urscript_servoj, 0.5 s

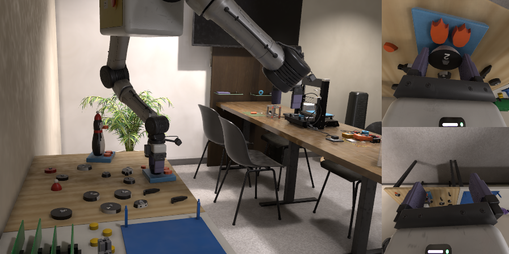R joints 46 20 -56 87 48 -100 51, 536 -103 1136, 0 0 -100, 0 -100 0, 94. L joints -2 37 -71 99 11 -63 -115, 138 177 846, -1 0 -100, -8 -100 0, 65. Torso joints 653. Base. Camera -377 -1110 1323, 45 87 -22, 89 -45 4
servoj([0.8085, 0.3538, -0.9835, 1.5210, 0.8403, -1.7404, 0.8847]) # right
rq_move(0) # right
servoj([-0.0316, 0.6437, -1.2447, 1.7230, 0.1906, -1.1028, -2.0011]) # left
rq_move(78) # left
set_torso([0.653])
set_base([0.000, 0.000, 0.0000])

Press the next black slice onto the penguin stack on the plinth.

servoj([0.8074, 0.3534, -0.9840, 1.5204, 0.8397, -1.7394, 0.8848]) # right
servoj([-0.0520, 0.6685, -1.2407, 1.8124, 0.1740, -1.1606, -1.9645]) # left
rq_move(55) # left
